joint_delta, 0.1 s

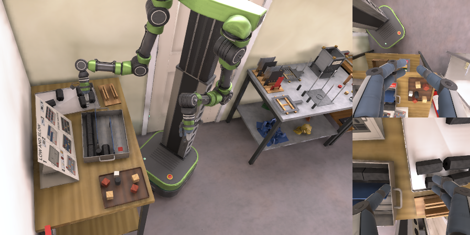R joints 46 5 91 37 -101 84, 409 -471 120, -1 -5 -100, -55 -83 5, 86, tips 0 -52 145, 12 51 147, -12 51 147. L joints -14 -21 140 -36 -97 -128, 340 222 263, 0 0 -100, 64 77 0, 21, tips 0 20 146, 12 -18 146, -12 -19 147. Torso joints 815. Base. Camera 1219 543 1484, -60 -27 -76, -56 81 16

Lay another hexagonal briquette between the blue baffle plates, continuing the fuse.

R547536438451483431501t500499500i500500500m500500500 L500500500500500500499i500500500m500500500 B500500500
